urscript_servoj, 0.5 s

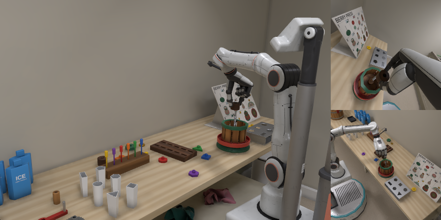R joints 17 3 90 -67 95 59, 531 -281 262, 6 -4 -100, -14 -99 3, 24, tips 21 35 176, 21 97 177, 9 64 89, -14 61 80, -31 59 72. Torso joints 320. Base. Camera -536 1112 734, 73 -62 -29, -64 -77 2
servoj([0.2917, 0.0604, 1.5665, -1.1684, 1.6495, 1.0311])
rq_move(210)
set_thumb([0.021, 0.035, 0.176])
set_index([0.021, 0.097, 0.177])
set_middle([0.009, 0.064, 0.089])
set_ring([-0.014, 0.061, 0.080])
set_little([-0.031, 0.059, 0.072])
set_torso([0.320])
set_base([0.000, 0.000, 0.0000])

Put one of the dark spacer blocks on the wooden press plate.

servoj([0.3157, 0.0964, 1.5583, -1.1641, 1.5987, 1.0741])
rq_move(238)
set_thumb([0.023, 0.058, 0.170])
set_index([0.024, 0.075, 0.172])
set_ring([-0.014, 0.060, 0.079])
